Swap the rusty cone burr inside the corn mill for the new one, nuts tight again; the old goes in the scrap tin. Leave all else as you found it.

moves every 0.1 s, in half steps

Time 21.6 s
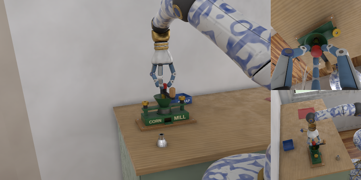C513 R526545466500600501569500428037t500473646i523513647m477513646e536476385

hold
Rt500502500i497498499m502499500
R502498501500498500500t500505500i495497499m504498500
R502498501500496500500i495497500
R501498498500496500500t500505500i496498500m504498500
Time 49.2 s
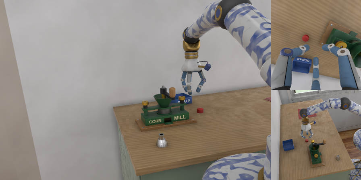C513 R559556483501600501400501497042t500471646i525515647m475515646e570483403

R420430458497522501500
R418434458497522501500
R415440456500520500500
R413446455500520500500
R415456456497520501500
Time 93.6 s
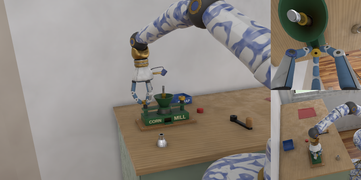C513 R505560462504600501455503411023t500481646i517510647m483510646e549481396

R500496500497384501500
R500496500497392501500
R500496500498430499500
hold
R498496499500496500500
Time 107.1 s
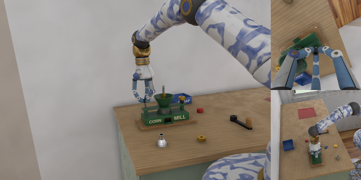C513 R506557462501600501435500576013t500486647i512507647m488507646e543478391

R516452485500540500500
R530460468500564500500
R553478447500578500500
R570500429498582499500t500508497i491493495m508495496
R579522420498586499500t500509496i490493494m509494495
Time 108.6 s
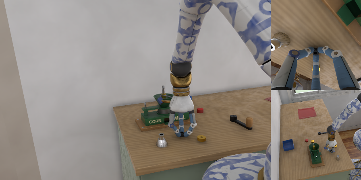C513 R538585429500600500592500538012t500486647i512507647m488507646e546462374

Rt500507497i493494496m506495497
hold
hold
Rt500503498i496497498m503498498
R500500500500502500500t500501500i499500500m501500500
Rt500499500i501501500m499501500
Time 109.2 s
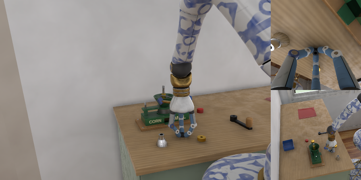C513 R538585429500600500592500538014t500485647i512507647m487508647e545462374

R500498500t500499500i501501500m499501500
Rt500498500i502501500m498501500
R500496500t500497500i503501500m498501500
R500478500500504500500t500492500i507504500m493504500
R500452504500512500500t500490500i509505500m492505500
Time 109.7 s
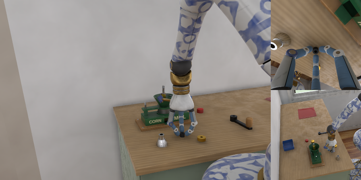C513 R538582429500600500593500536026t500479647i518510647m482510647e546462373

R504424515500534500500m493504500e502480463
R507406532500556500500e500482467
R509404553500570500500e500492487
R515408571498576499500
R519420588498580499500
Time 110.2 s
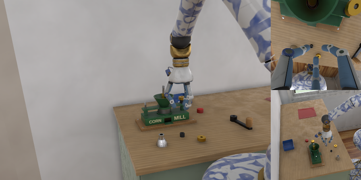C513 R540558442500600500598500481038t500473647i523514647m477514647e546458368

R521432598501584498500
R522450605501584498500
R523466608500584500500
R522492594500580500500
R517516572500578500500
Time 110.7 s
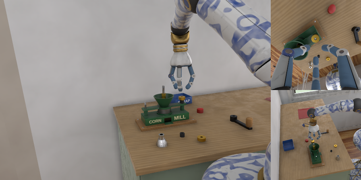C513 R546549467501600500559499419038t500473647i523514647m477514647e543472385

R510530544502574501500
R507534523502568501500
R503522508502542501500
hold
R500500500500502500500
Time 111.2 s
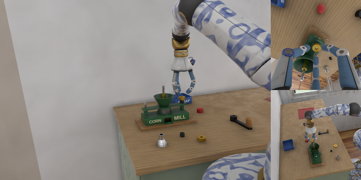C513 R547554471500600501523501403038t500473647i523514647m477514647e541479391

R500500500
hold
R500504500500498500500
R500516496500494504500
R501532494498492508500
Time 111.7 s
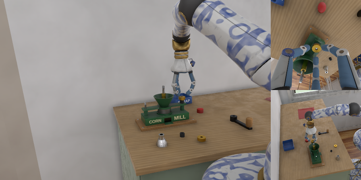C513 R547557471498600500526501403038t500473647i523514647m477514647e541479391

R502532496499494506500
R503524499
R500512500
hold
hold
hold
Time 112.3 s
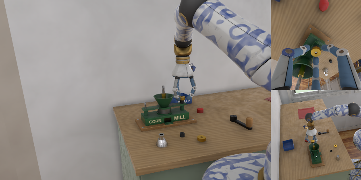C513 R547561471496600500528501404038t500473647i523514647m477514647e542480392

R500498500500498500500t500506500i495497500m505497500
R500498500500496500500
Rt500506500i495497500
R500500500500496500500t500506500i495497500m505497500
Rt500502500i495497500m505497500
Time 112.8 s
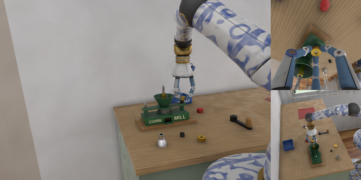C513 R547561471496600500531501405026t500479648i518511648m482511647e542480392

R501500498500490500500t500502499i498498499m501499500
R501500498502452501500t500508496i491494495m508495496
R500500500504408502500t500515493i484490490m516492491
R500498500505388503500t500519491i479487487m521490487
R500498500505384503500
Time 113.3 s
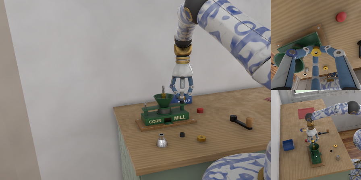C513 R547561470496600499582503443022t500481647i517511647m483508646e545478392

R500498500506382501500t500517492i480486488
R500496500506382501500m520491489
R500496500505384503500
R500496500505384503500
R500496500505384503500
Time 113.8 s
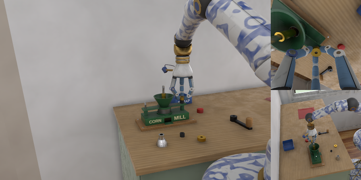C513 R547561470497600500589503545022t500481647i517511647m483508646e552475393

R500496500505382503500i480485487m521492489
R500496500505382503500e519496502
R497496501505384503500
R497496501505384503500
R497496501505390503500
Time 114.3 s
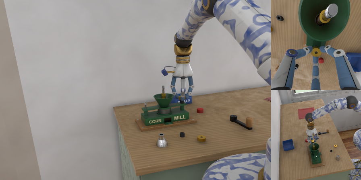C513 R547561471496600500505500600022t500481647i517511647m483509646e558474394

R498496499504430502500
Ri480485487m521493489
hold
hold
Rt500508496i489492494m511496495
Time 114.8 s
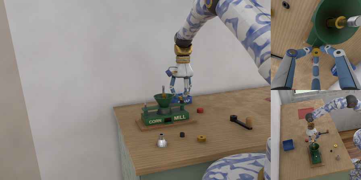C513 R547561471497600500484500599022t500481647i517510647m484509646e560474394

R496496500499510502500t500499500i499500500m500499500
R496494500497550501500i501501500m499500500
R496492498496594500500t500499500m499501500
R498492499494616499500t500499499i502501499m499501499
R500494500494618499500t500498499i502502499m499500499
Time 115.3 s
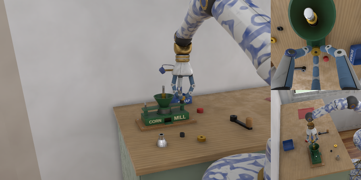C513 R547560471496600500548502588028t500478647i519512647m480512647e556474393

R500498500495618497500t500496500i504502500m497501500
R501500498495618497500i503501500m497501500
R501500498495618497500
R500500500494618499500m499501500
R500500500494618499500
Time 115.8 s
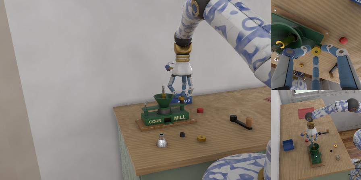C513 R547559470496600499600504499035t500475647i522513647m477513646e550476392

R500500500495616497500
R500502500495616497500
R500504500495618497500
R502506501495618497500
R500506500496610498500
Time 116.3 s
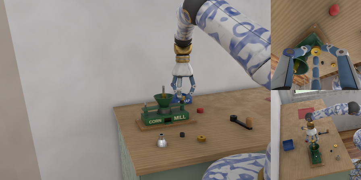C513 R547560471496600499547501412035t500475647i522513647m478513646e544479392

R500506500498570499500e478512499
hold
R500500500500504500500
hold
hold
R501500498500498500500t500503500i498499500m502499500
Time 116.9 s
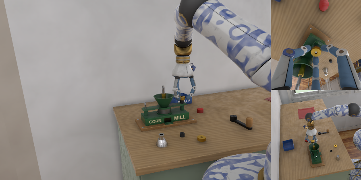C513 R547561471496600500528501404035t500475647i522513647m478513646e542480392

R501500498500496500500t500505500i496498500m504498500
Rt500505500
R500500500500496500500t500505500i496497500m504498500
Rt500500499i496497500m504498500
R500500500500490500500t500499500i500499500m504498500
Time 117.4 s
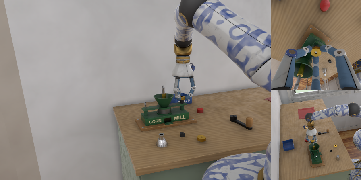C513 R547561470496600500531501405026t500479647i518511647m482511647e542480392

R500500500502450501500t500505498i496497498m504498498
R500500500504408502500t500511496i490494494m509495495
R500498500506388501500t500515494i484489491m514492492
R500498500506384501500t500515494i484489491m515491492
R500498500505382503500m514491492
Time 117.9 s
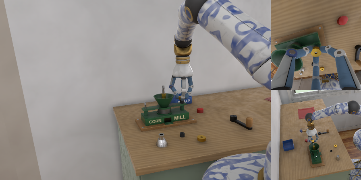C513 R547561470497600500588503453023t500481647i517511646m484510646e546477392

R500496500504384502500i485488492
R498496499505384503500
R498496499505384503500i486487491
R500496500505382503500
R498496499505382503500
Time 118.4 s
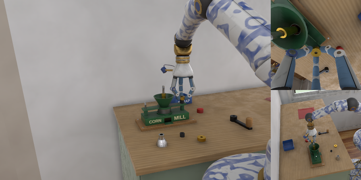C513 R547561471496600499584503554023t500481647i517511646m484510646e553475393

R498496499505384503500
R498496499505384503500
R498496499505384503500
R498496499505392503500
R498496499504430502500
